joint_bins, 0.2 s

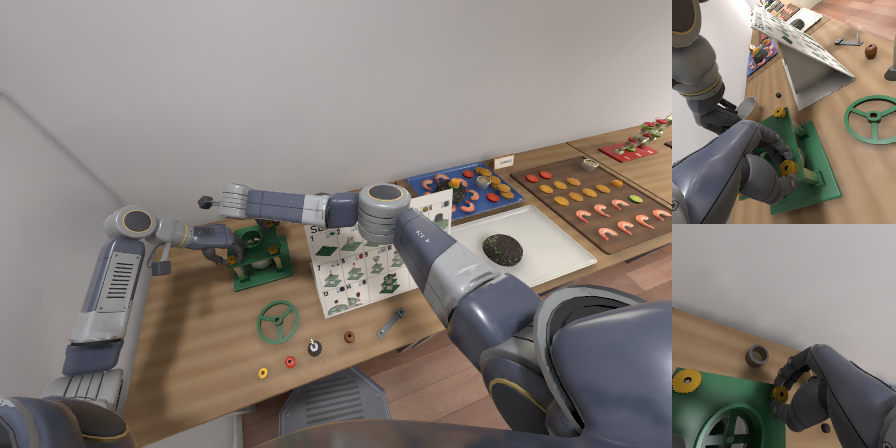R joints -17 74 -84 50 38 -79 86, 579 126 139, -1 0 -100, 97 -24 -1, 17, tips 15 28 124, 24 59 125, 7 62 126, -10 40 63, -21 39 57. L joints 60 43 -61 90 72 -91 -57, 462 227 138, 0 0 -100, -32 95 0, 17, tips 16 -30 125, 24 -62 125, 6 -62 125, -10 -40 61, -21 -40 55. Torso joints 697. Base. Camera 108 -10 691, 61 -10 -79, -17 -99 0

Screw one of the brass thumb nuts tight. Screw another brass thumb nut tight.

103 134 129 90 137 108 164 7 128 128 128 128 128 128 128 128 128 128 128 127 128 127 127 111 145 128 104 150 110 85 6 128 128 128 128 128 128 128 129 128 128 127 127 128 128 127 128 128 128 128
